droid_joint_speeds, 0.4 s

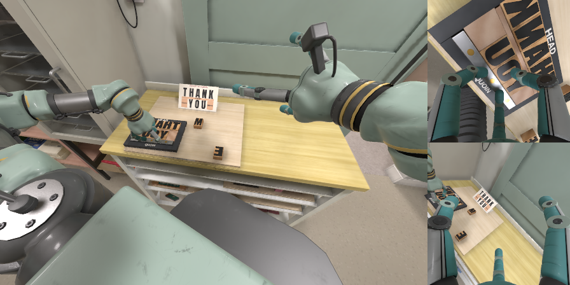R joints 115 28 -90 141 57 -70 -160, 411 78 380, 60 74 -29, 78 -63 0, 142, tips 0 -82 147, 71 41 147, -71 41 147. L joints 90 94 -102 124 -133 86 30, 341 488 53, 21 9 -97, 90 37 22, 45, tips 0 32 146, 29 -13 144, -26 -13 144. Torso joints 316. Base. Camera 85 35 546, 56 32 -77, 50 -87 0

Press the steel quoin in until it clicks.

[0.01, 0.01, 0.01, 0.02, 0.00, -0.01, 0.02, 0.00, 0.000, 0.000, 0.000, 0.000, 0.000, 0.000, 0.000, 0.000, 0.000, 0.06, 0.04, 0.13, 0.06, 0.02, 0.21, -0.11, 0.65, 0.000, 0.000, 0.000, -0.001, -0.005, 0.002, -0.005, -0.006, 0.005, 0.000, 0.000, 0.000, 0.000]
